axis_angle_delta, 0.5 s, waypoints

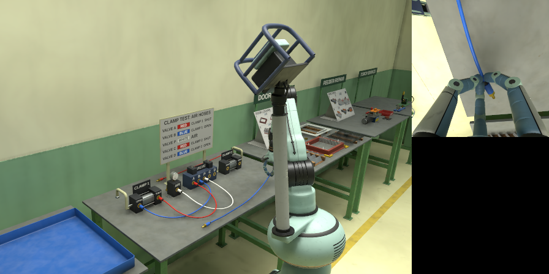R 307 -330 72, 1 -2 -100, 80 -59 2, 1, tips 0 -3 146, 11 9 146, -8 3 142. Base. Camera -696 1291 932, 65 -68 -32, -72 -70 3

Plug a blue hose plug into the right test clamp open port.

position: 6.2 -1.8 1.0; rotation: -0.03 -0.04 1.00 20.5; gripper: 0.0; thumb: 0.0 1.1 -0.6; index: -1.4 -1.1 -0.8; middle: 0.7 -0.3 -0.4
